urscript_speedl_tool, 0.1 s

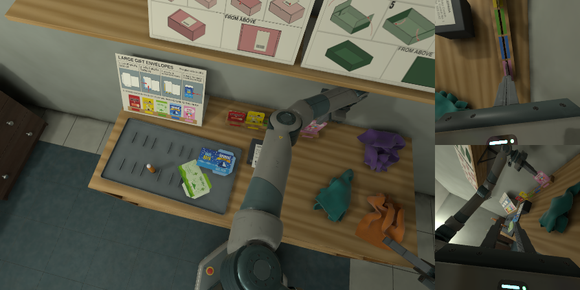R 589 870 -20, -75 10 66, 29 94 18, 39. L 476 991 495, -10 99 2, 17 0 99, 0. Base. Camera 1131, 1 93 36, 100 -1 0

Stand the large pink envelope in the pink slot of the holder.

speedl(in_tool([0.000, 0.000, 0.000, 0.00, 0.00, 0.00]), a=5) # right
rq_move(176) # right
speedl(in_tool([0.015, -0.001, 0.011, 0.03, -0.17, 0.01]), a=5) # left
rq_move(255) # left
set_base([0.000, 0.000, 0.00])
